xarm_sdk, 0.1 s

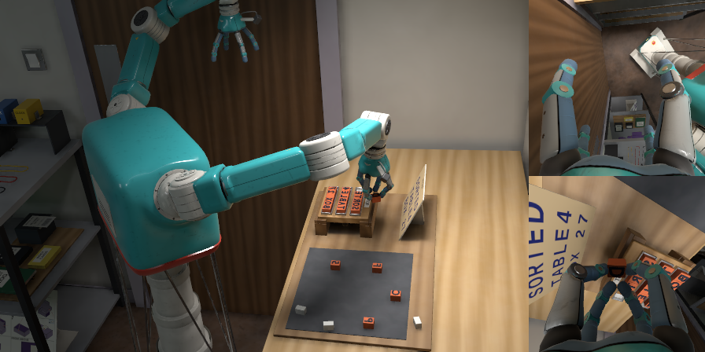R 558 -241 129, 2 10 -100, -49 87 7, 20, tips 0 -23 123, 22 0 123, 0 10 118, -10 0 118. L 420 301 419, 0 0 -100, 0 -100 0, 126, tips 0 73 123, 73 0 123, 0 -73 123, -73 0 123. Base. Camera -295 -1533 1092, 33 80 -50, 89 -44 -11
right.set_servo_cartesian([558.1, -240.9, 128.6, 175.7, 3.7, -150.6])
right.set_gripper_position(135)
right.move_thumb(0.0, -23.0, 122.8)
right.move_index(22.5, 0.0, 122.6)
right.move_middle(0.0, 10.5, 117.8)
right.move_ring(-10.4, 0.0, 117.9)
left.set_servo_cartesian([419.7, 301.4, 418.7, 180.0, 0.1, 0.0])
left.set_gripper_position(850)
left.move_thumb(0.0, 72.7, 123.1)
left.move_index(72.8, 0.0, 123.1)
left.move_middle(0.0, -72.8, 123.1)
left.move_ring(-72.8, 0.0, 123.1)
base.move(0.0, 0.0, 0.0)

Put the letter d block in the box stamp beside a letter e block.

right.set_servo_cartesian([572.6, -189.5, 135.1, 175.7, 3.8, -160.6])
right.set_gripper_position(36)
right.move_thumb(0.0, -14.6, 119.6)
right.move_index(10.8, 0.0, 118.4)
right.move_middle(0.0, 10.0, 118.3)
right.move_ring(-9.9, 0.0, 118.3)
left.set_servo_cartesian([419.6, 301.2, 418.7, 180.0, 0.0, 0.0])
base.move(0.1, 0.0, 0.0)
